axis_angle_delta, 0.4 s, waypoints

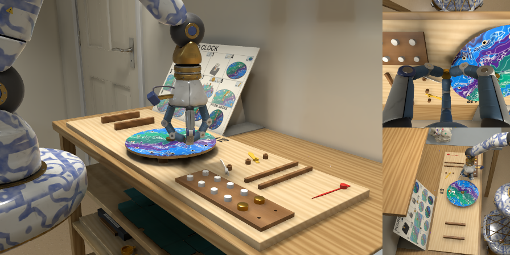R 433 -106 78, 0 0 -100, 50 87 -1, 14, tips 0 -15 132, 13 8 132, -13 8 132. Base. Camera -52 -783 355, 57 78 -28, 81 -59 -1

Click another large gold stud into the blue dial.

position: 2.9 16.4 0.0; rotation: 1.00 0.01 0.08 0.4; gripper: 0.0; thumb: 0.0 1.4 -1.1; index: -2.0 -1.2 -1.7; middle: 1.9 -1.2 -1.7
base: 0.0 0.0 0.0
